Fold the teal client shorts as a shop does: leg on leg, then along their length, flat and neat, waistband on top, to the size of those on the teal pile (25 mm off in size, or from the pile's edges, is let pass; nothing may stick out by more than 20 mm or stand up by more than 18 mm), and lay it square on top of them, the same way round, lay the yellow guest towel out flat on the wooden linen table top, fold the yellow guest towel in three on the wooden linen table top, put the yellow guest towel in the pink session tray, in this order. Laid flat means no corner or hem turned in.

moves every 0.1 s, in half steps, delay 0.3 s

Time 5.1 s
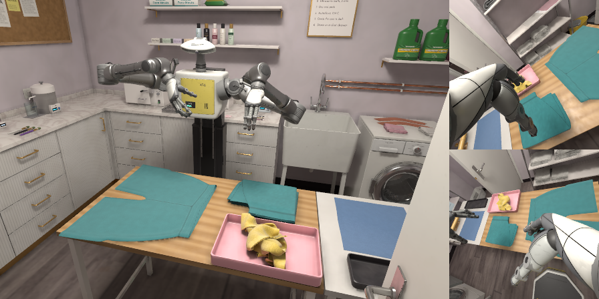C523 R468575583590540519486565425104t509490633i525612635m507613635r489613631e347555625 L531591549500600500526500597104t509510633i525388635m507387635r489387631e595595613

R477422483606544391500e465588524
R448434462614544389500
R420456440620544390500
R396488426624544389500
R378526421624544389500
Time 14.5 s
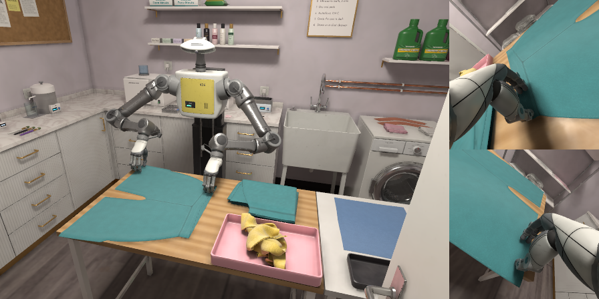C523 R389673597500600498475498403048t513519634i525583636m506583635r489584631e328629682 L486675549499600498525502597048t513481634i525417636m506417635r489416631e568641618

Lt500501500
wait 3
R500500500 L502504502
R500502500 Li500499499
hold
R502500502
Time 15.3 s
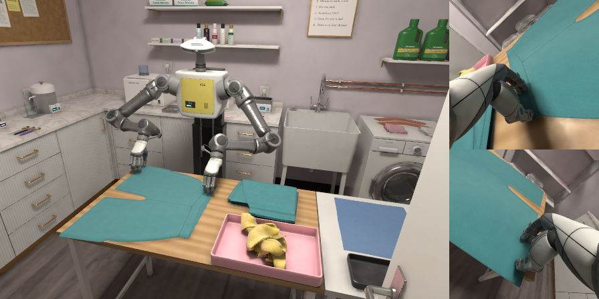C523 R389674597500600498475498403048t513519634i525583636m506583635r489584631e328629682 L486675549499600497525503597048t513481634i525417636m506417635r489416631e568641619

R502500502
R502502500 L502506502
hold
R500502502 L502504502i501500501
hold
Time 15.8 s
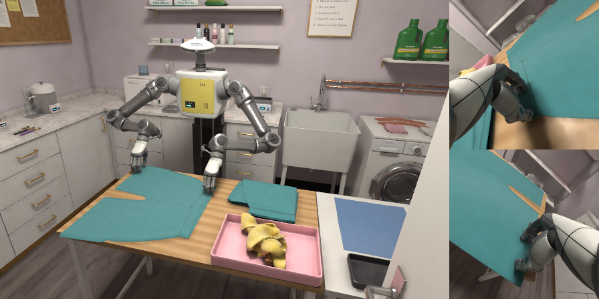C523 R389675597500600498475498403048t513519634i525583636m506583635r489584631e328630682 L486675549499600498525503597048t513481634i525417635m506417635r489416631e568641619

R500502500 Lt500501501
hold
R502502502 L500506502
hold
R500504502 L502506502i499500500
